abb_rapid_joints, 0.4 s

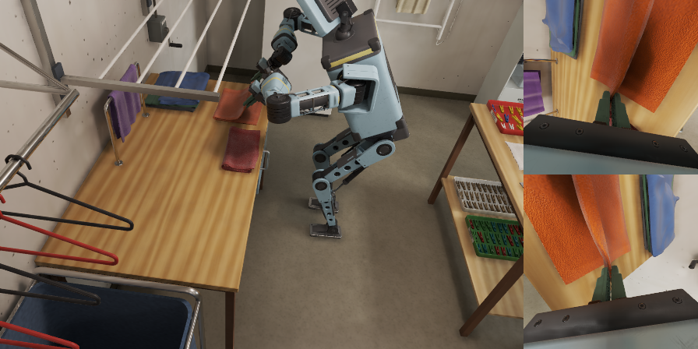R joints 119 34 -103 125 41 -84 9, 520 -112 876, 66 0 -75, 75 -2 66, 5. L joints 117 35 -100 124 40 -85 5, 526 115 877, 66 1 -75, -75 0 -66, 6. Torso joints 370. Base. Camera 321 1770 1994, 5 -73 -69, -99 -12 6
T_ROB_R: MoveAbsJ [119.5,33.9,-102.9,125.2,40.7,-83.6,9.3], vmax, fine, tool0;
T_ROB_R: g_MoveTo 4.5;
T_ROB_L: MoveAbsJ [116.6,34.9,-99.6,124.3,39.8,-84.6,5.4], vmax, fine, tool0;
T_ROB_L: g_MoveTo 5.8;
Set_torso [370.1];
Set_base [0.0,0.0,0.0];

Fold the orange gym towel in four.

T_ROB_R: MoveAbsJ [116.2,33.1,-106.9,129.3,34.0,-86.4,15.1], vmax, fine, tool0;
T_ROB_R: g_MoveTo 0.0;
T_ROB_L: MoveAbsJ [112.6,34.7,-102.7,128.5,32.9,-87.2,10.3], vmax, fine, tool0;
T_ROB_L: g_MoveTo 7.4;
Set_base [-0.1,0.0,0.0];
